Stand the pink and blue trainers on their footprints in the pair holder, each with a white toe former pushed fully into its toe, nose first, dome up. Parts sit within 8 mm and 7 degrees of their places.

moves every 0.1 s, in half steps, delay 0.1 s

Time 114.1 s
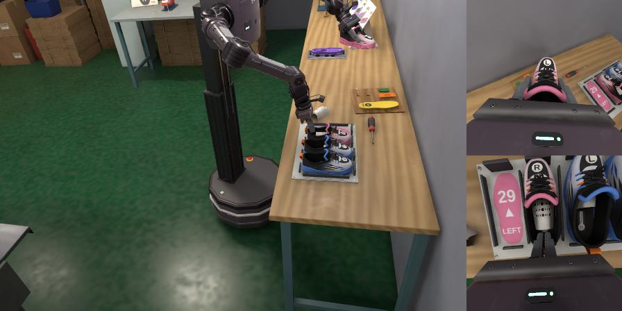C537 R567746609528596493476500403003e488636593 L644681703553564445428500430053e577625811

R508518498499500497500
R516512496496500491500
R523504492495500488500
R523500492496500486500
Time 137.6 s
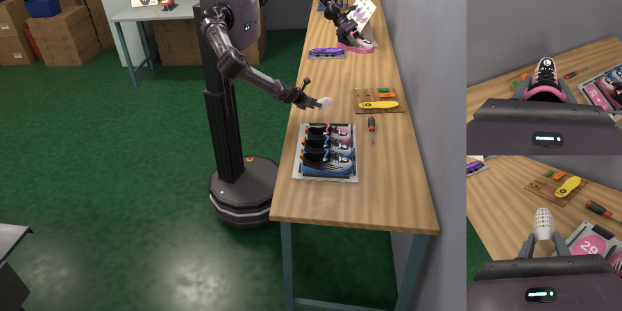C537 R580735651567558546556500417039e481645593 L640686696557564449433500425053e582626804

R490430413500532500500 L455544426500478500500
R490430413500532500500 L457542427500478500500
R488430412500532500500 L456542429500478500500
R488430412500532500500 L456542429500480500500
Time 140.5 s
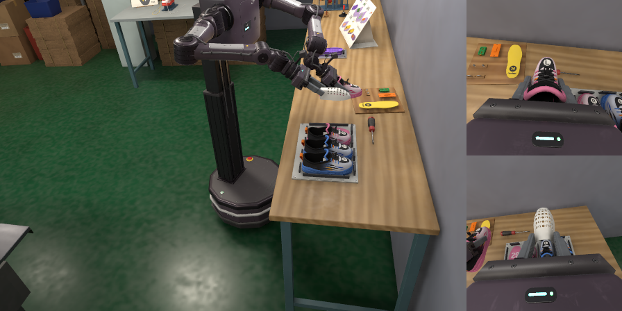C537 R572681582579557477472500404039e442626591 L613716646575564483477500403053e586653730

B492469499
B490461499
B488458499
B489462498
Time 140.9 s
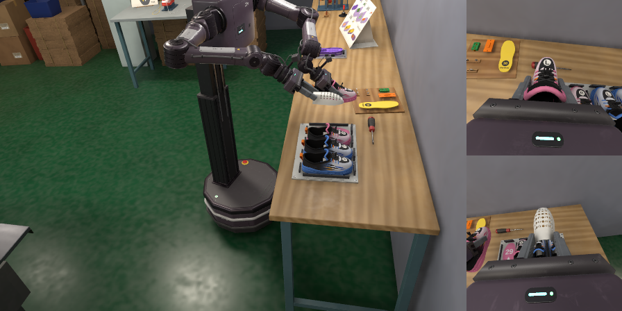C537 R562680572579557477472499404039e433626583 L603716636575564482477500403053e577653721

B492471499
R508496514 B496484500
R512496516499500502500
hold
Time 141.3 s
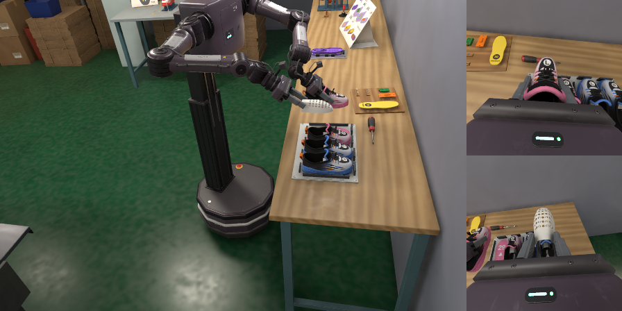C537 R551681562579557477472500404039e423626573 L593716627575564483477501403053e567652712

R503496506
hold
hold
hold
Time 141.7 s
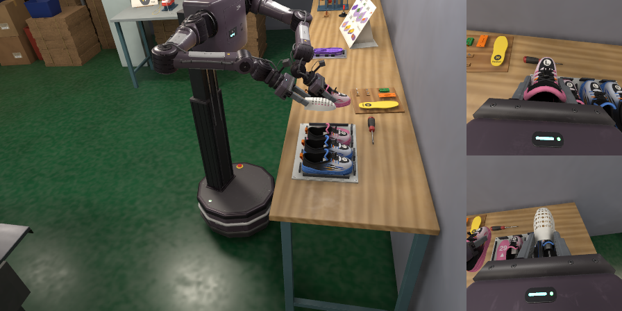C537 R554680564579557477472500404039e424626574 L595716629574564482477500403053e568652712

hold
hold
hold
hold
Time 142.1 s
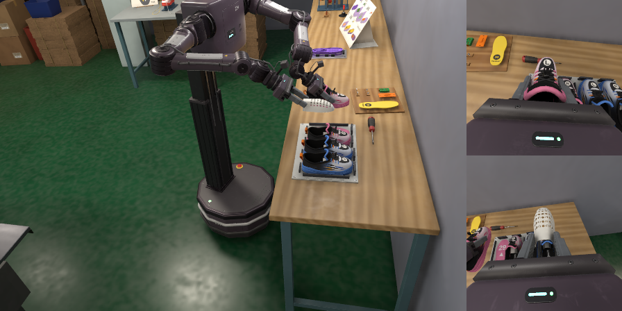C537 R553681563579557477472500404039e423626574 L594716628575564483477500403053e567653712

L499506502
L498518499
L503540499
L506560501
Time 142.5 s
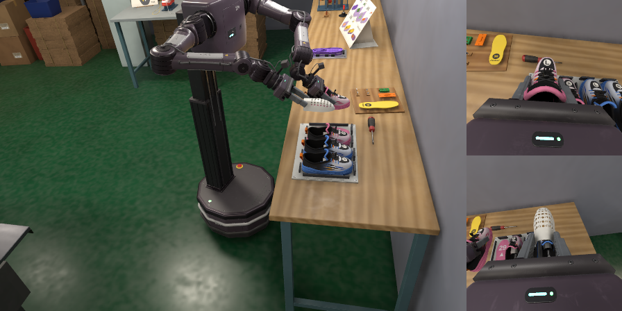C537 R553680564579557477472500404039e423626574 L595720627575564483477500403053e567653711

L511574501499500502500
R500498504 L511582501
L506580501
L502572501
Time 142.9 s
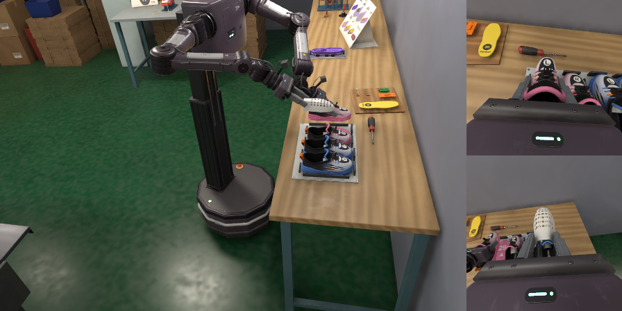C537 R553681564579557477472500404039e423626574 L597737627574565483478500403053e565654709

L502558501
L501546503
L498534503
L497524505
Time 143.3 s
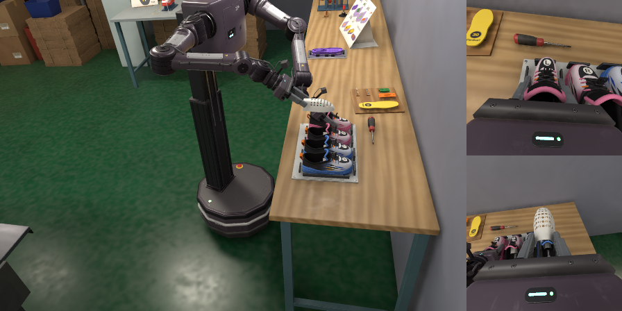C537 R553681564579557477472500404039e423626574 L598750627574565483477500403053e561659705

L497514505
L500508504500500500529
hold
hold
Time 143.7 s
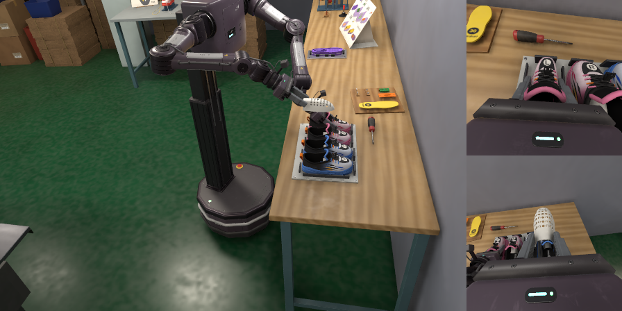C537 R553680564579557477472500404039e423626574 L598752627575564483477500403053e559660704

R502500501
hold
L499498502499500502500
hold
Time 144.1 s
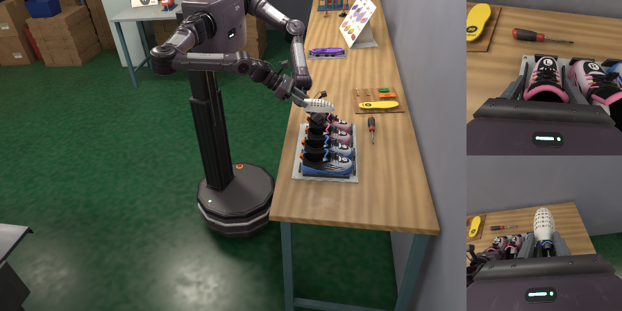C537 R553681563579557477472500404039e423626574 L598753627574565483477500403082e558661704

hold
hold
hold
hold
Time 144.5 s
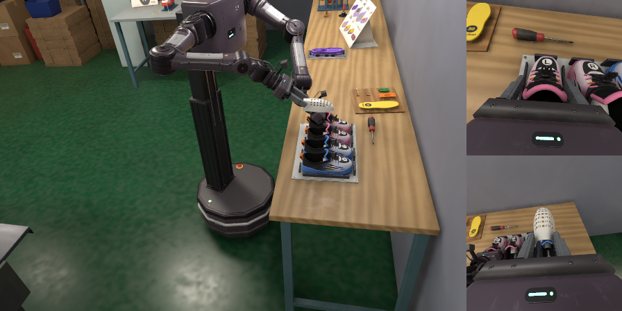C537 R553681563579557477472500404039e423626574 L598753627574565483477500403082e559660704

L498498503
hold
L497494505
L493486505
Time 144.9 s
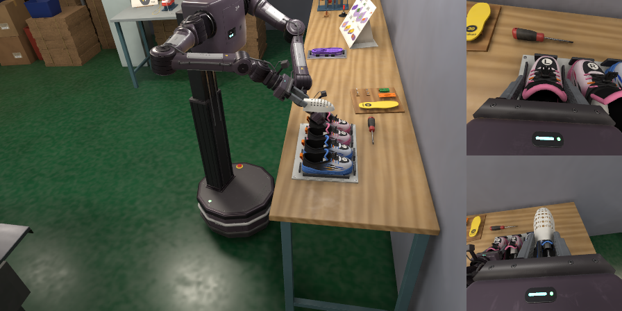C537 R553681563579557477472500404039e423626574 L598753627574565483477500403082e559660704

L485470505
L474452508
R500500509 L467436513
R501506519501500503500 L462424518
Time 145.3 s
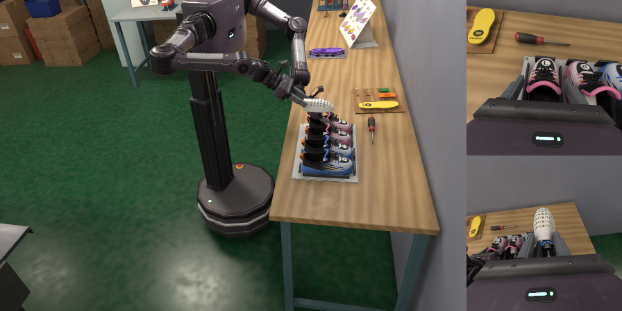C537 R553681563579557477472500404039e423626574 L593745628574565482477500403082e561659706

R505516535501500505500 L466420527500502500500
R510526554501498510500 L480424544501506498500e528488544
R513538574504498514500 L499432562499510497500e536476562
R517546588505498515500 L516440576499514497500
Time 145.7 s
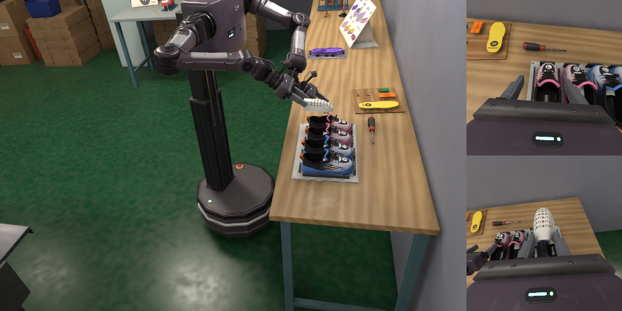C537 R554685572576562478473500404038e427626573 L587728634574565479473500404082e567657716

R518550593504498516500 L526444588499516497500
R517548595504498516500 L528446592499516497500
R515548594504498516500 L528448592499518497500
R514548593504498516500e597506503 L529448590499518497500
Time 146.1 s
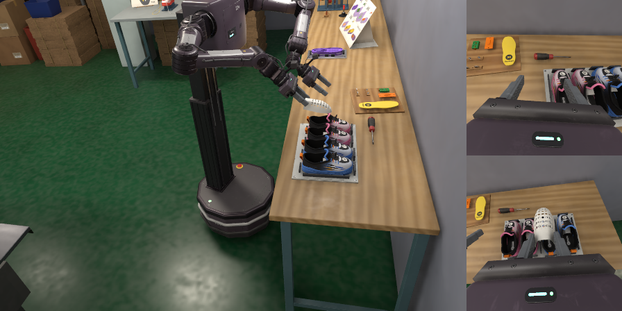C537 R558697592568571482474500403038e443627570 L593716653572563470462499408082e576645737

R515548591504498516500e603504508 L529446590499516497500
R516548592504498516500 L528448592501516498500
R515548594503496518500 L526448591498518499500e452454652
R516548592503496518500 L526446588497518498500e423502668
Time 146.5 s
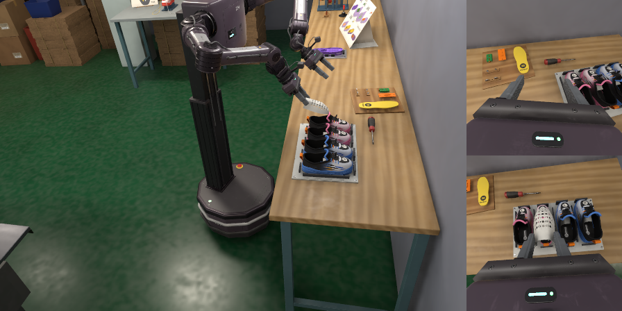C537 R562708612558580486476500403038e464629573 L599705673568562461450500413082e575624764

R513546586504498516500 L527444589498518496500e398530658
R511540578504498514500 L529446590498518496500
R507530560503498511500 L527446589499518497500
R504520537 L527444587499518497500
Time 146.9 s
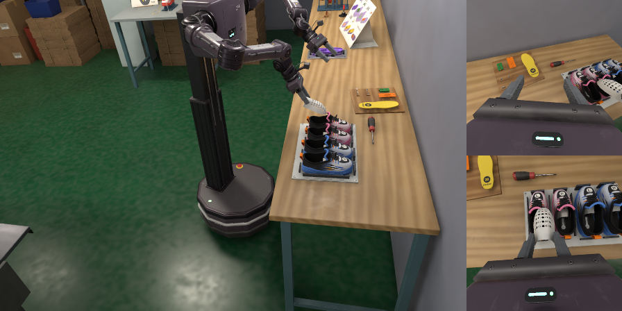C537 R565718631549587488478499402038e484633582 L605693692563559450438499421082e553627798

R500510516501500503500 L525448581499516497500
R498502503502500501500 L522456575499514497500
L516466557499510497500
L510476538498506499500
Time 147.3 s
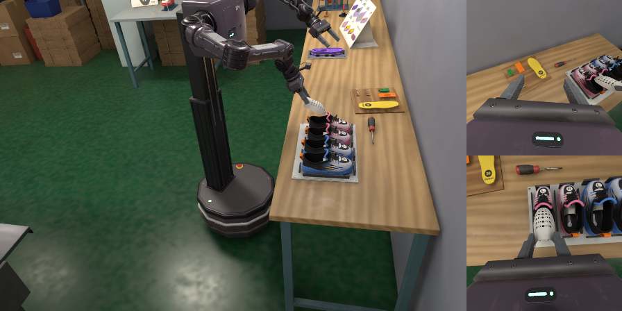C537 R566720634547588489478500402038e489635585 L610683710558558442429500429082e530632812

L505486519
L501494507500502500500
hold
R496498500
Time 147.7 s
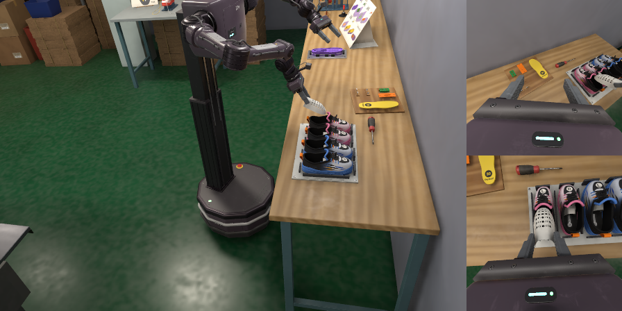C537 R566720634547588490478500402038e489635585 L612680714556557441428500431082e525633814

hold
hold
L497498498
R496500495 L496498495
R494500494 L495498493
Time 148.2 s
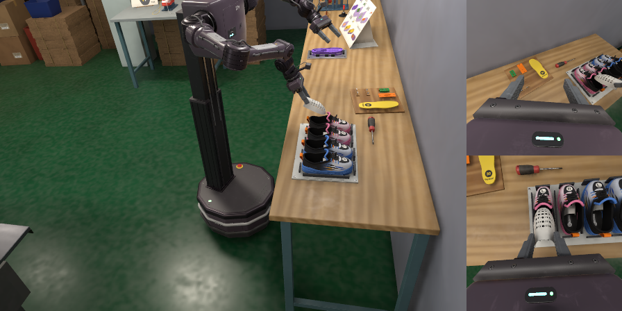C537 R565720634547588490478500402038e489635585 L612680714556557441428500431082e525633814

Le506508497
R497498498
hold
hold
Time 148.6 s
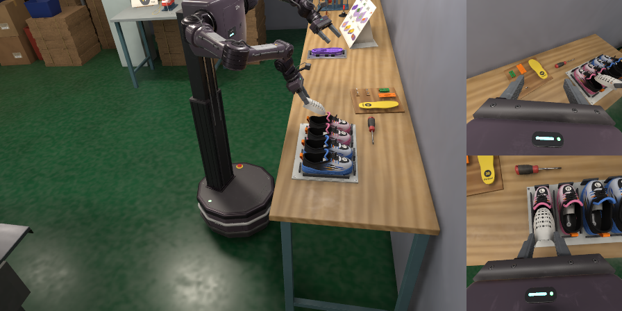C537 R565720634547588490478500402038e488635584 L612680713557557441428500431082e525634813

R501508498
R506518497499500502500
R515534497501500503500
R523546497
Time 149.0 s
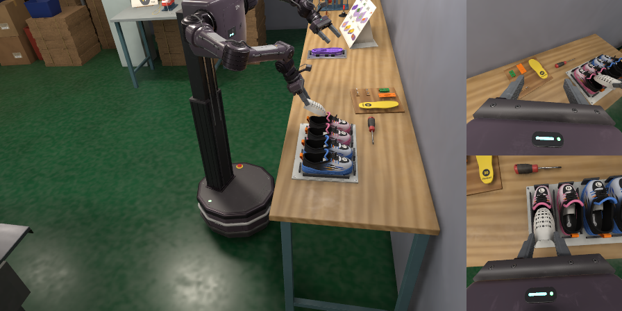C537 R566722633546588489478500402038e489636585 L611680713556557441428500431082e525634813

R525550493
R525546493499500495500
R525540493497500489500
R523536492496500486500
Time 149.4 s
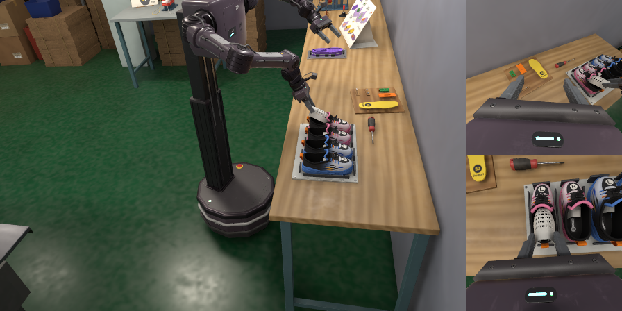C537 R572733632546588489478500402038e492641589 L612680713556557441428500431082e525634813

R522532494498500483500
R521528496497500482500
R517524494495500481500
R514520496495500481500
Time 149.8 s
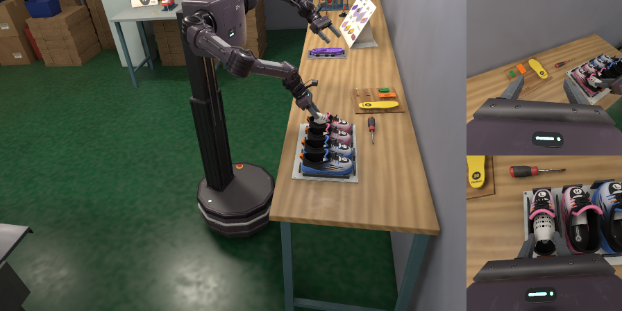C537 R578740631556582487478500402038e492646590 L611680713556557441428500431082e525634813

R509512496497500485500
R504506498499500490510
R501502498500500496506
hold
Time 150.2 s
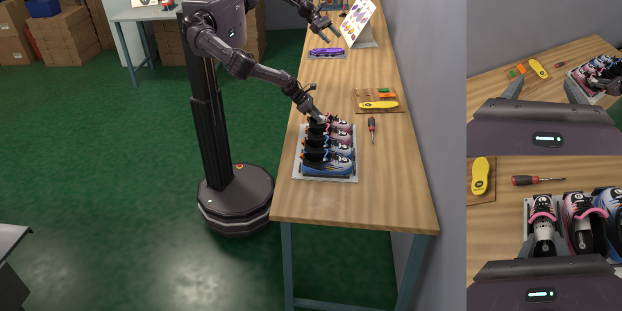C537 R581744630565575485478500403038e492648591 L612680713556557441428500431082e525634813

hold
hold
hold
hold
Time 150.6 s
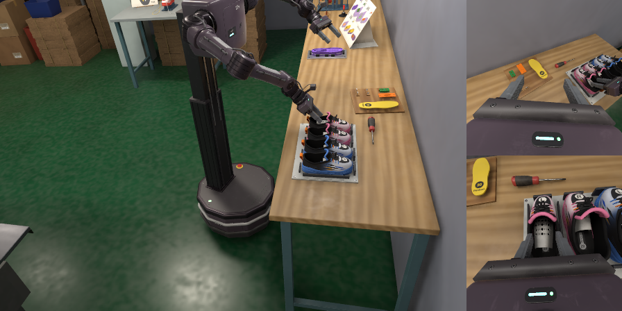C537 R581744631565575485478500402044e492648591 L612680713556557441428500431082e525634813

hold
R496494500501500503500
R493492501501500507462
R487490502503498515500
R482490503506498522500
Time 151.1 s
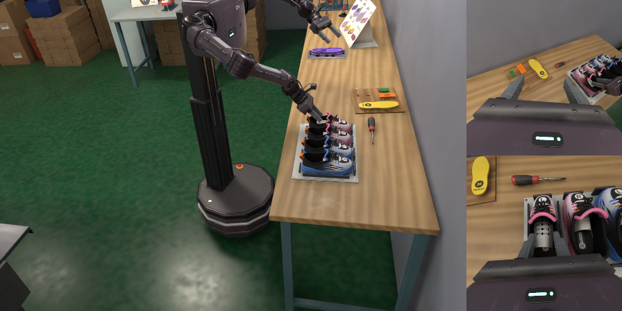C537 R580743631563576485478500402031e492647591 L611680713556557441428500431082e525634813

R477494503507500527500
R475500504507500532500
R475504504506500533500
R476508505507500532500
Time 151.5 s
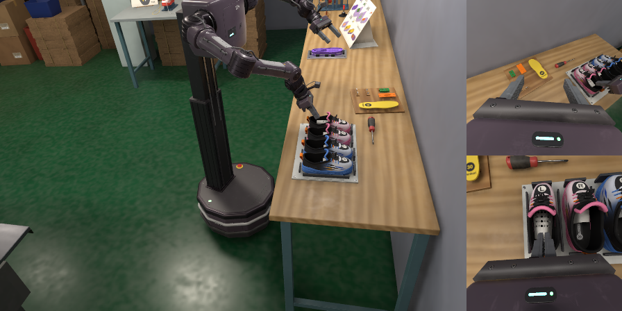C537 R576742631546588490479500402003e494646592 L611680713556557441428500431082e525634813

R479514504507500525500
R485520503505500519500
R491524500503500511500
R500526500
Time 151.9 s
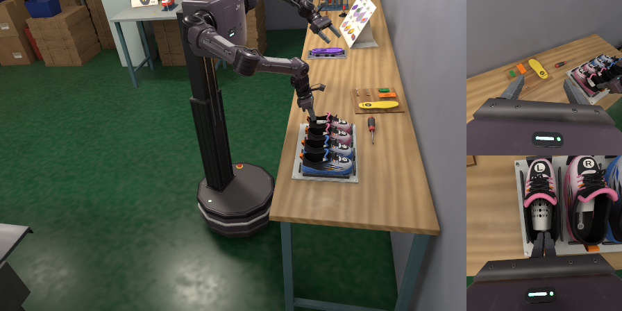C537 R572746632528596494479500402003e498647596 L612680713556557441428500431082e525634813

R509520496498500496500
R517510494498500492500
R522504494498500487500
R523502492497500485500
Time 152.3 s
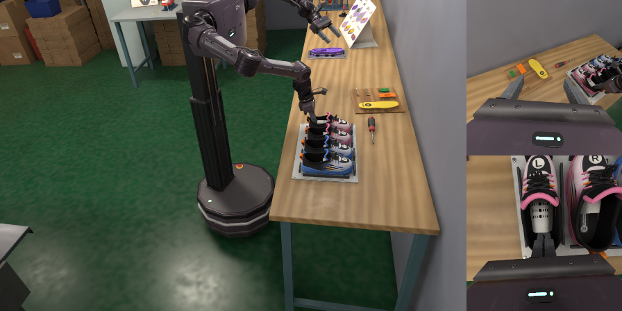C537 R575750632529595493479500402003e499649598 L611680713556557441428500431082e525634813

R523500492496500486500
R522498494496500486500
R516498496497500489500
R509498496499500493500
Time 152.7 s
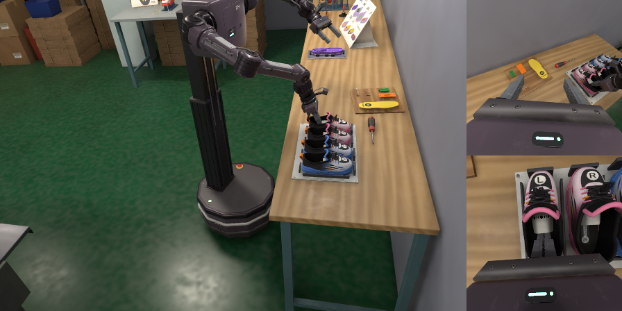C537 R580751631539592491479500402003e498650598 L611680713556557441428500431082e525634813

hold
hold
hold
R496494500
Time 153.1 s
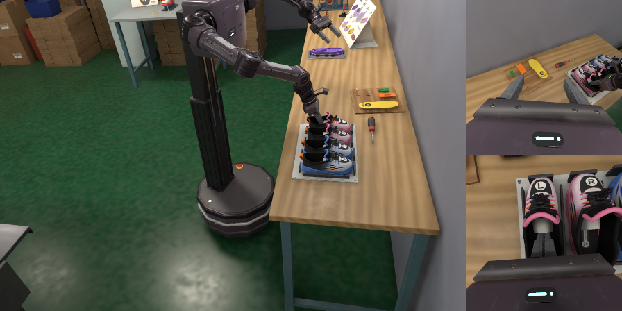C537 R582751630542591491479500402003e498650598 L612680713556557441428500431082e525634813

R493486501
R490476501
R482466503
R475450504e495472481
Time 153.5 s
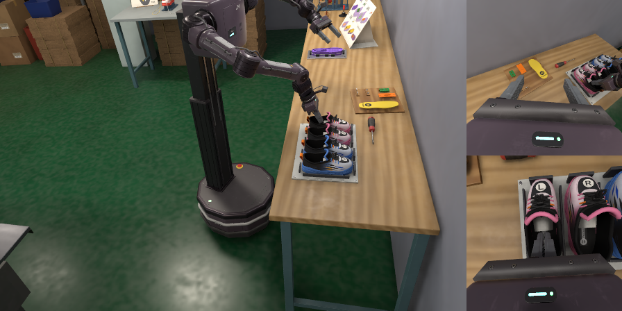C537 R580747630542590491479500402003e497649597 L612680713556557441428500431082e525634813

R469438505498500499540
R460430509498502496540
R449426512498502492540
R437432514496500484540
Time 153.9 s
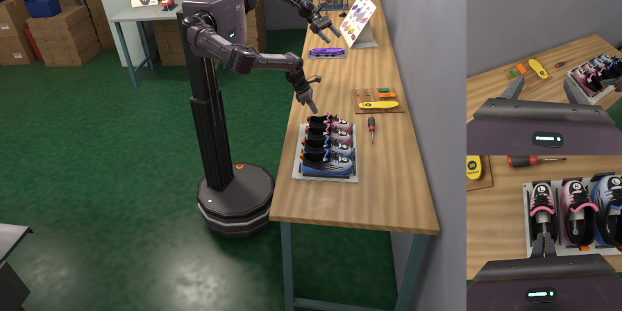C537 R573733632544589490478500402011e494642591 L612680713556557441428500431082e525635813

R429438515495500476540
R423442518494500471540
R423446518493502468540
R427452518494502471539
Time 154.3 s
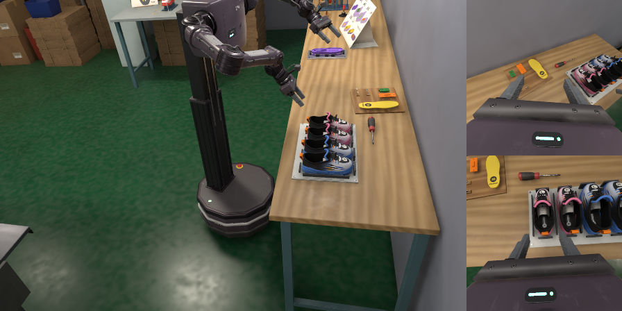C537 R558719636560579486478500402068e483638581 L611680713556557441428500431082e525635813

R438460515493500475500e467478481
R455472511496500484500e484474488
R472482505497502489500e494480494
R487492502
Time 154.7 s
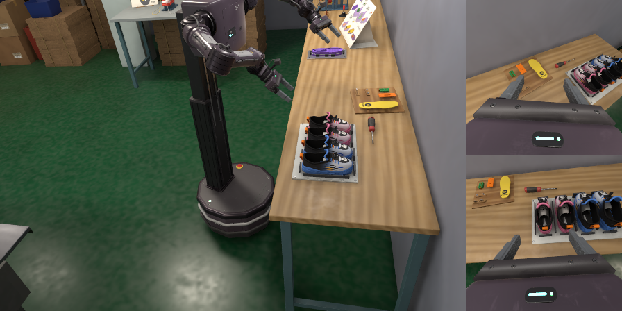C537 R546712639571568483477500403100e475634577 L611680713556557441428500431082e525634813

hold
hold
hold
R496498500
hold
